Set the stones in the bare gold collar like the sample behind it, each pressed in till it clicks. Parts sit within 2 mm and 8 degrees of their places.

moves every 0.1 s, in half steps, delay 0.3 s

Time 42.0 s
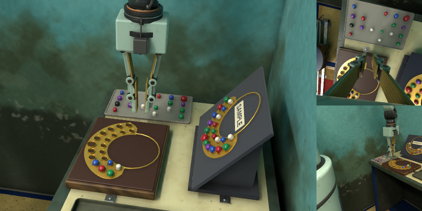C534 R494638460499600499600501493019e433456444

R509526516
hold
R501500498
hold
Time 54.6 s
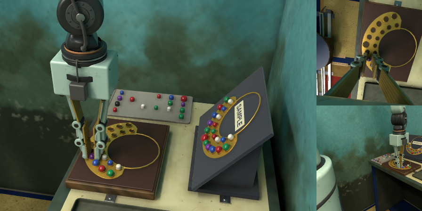C534 R467645422500600500599500485019e433448418

R499466504
R504464534
R509474568
R513488596
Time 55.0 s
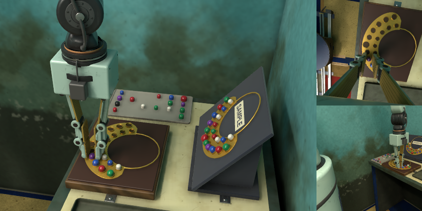C534 R467644422500600500599500485019e433447418

R514494606
R515500610
R513500611
R513500611
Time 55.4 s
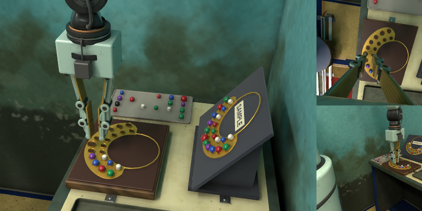C534 R469638435500600500599500484019e429443427

R513504611
R514518606
R513532596
R508542571
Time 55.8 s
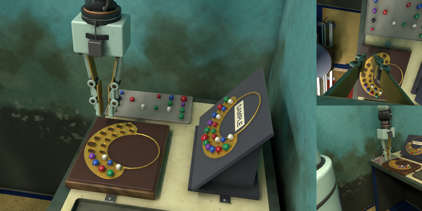C534 R472638458499600499599500484019e426446444

R506542544
R504528520
hold
hold
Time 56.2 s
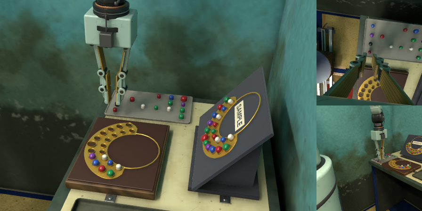C534 R474644478499600498599501485019e426454458

R499500498
hold
hold
R499512498
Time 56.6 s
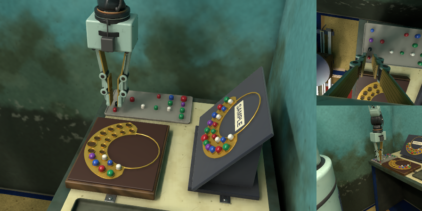C534 R475647481500600499599500485019e427457459

R499524498
R499524498
R500514500
R500504500
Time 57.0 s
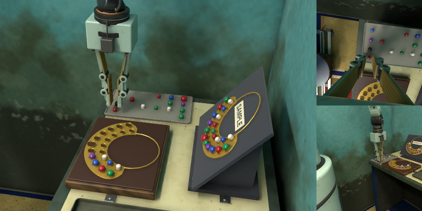C534 R475648480500600500599500485019e427457459

hold
R500500500
R500500500500500500480
hold
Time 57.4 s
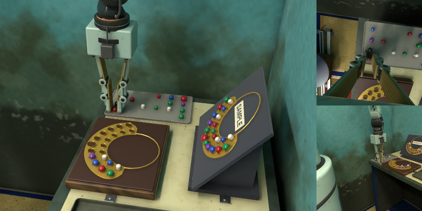C534 R475651480500600500599500485019e429460460

hold
hold
hold
hold
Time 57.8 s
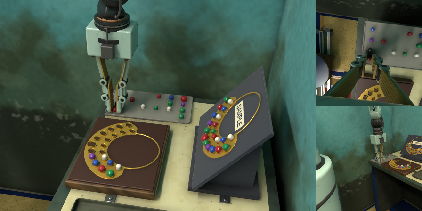C534 R475652480500600500599500485011e429460460

R500496500
R500470500
R499446496
R499440473500502500500
R500454448500504500500
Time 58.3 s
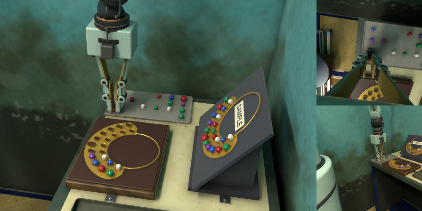C534 R475651480500600500599500485010e429460460

R499472423501506502500
R498484411501506502500
R495496404499508502500
R495500402
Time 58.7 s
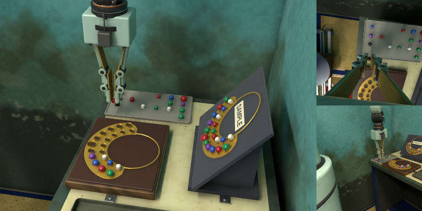C534 R474641477501600500599499484010e425450454

R497500403496506501500
R497500403496506501500
R495502404498508501500
R496508407498506501500
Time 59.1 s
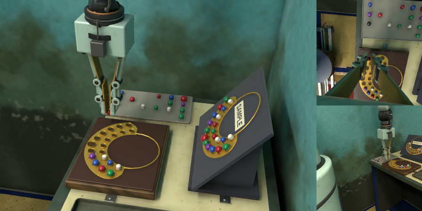C534 R473638455500600501598500479010e428446440

R497514424498506501500
R499514446
R499508473
hold
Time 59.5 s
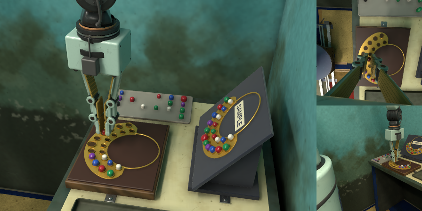C534 R473639437500600501597500474010e430444425

hold
hold
R500512500
R499522498
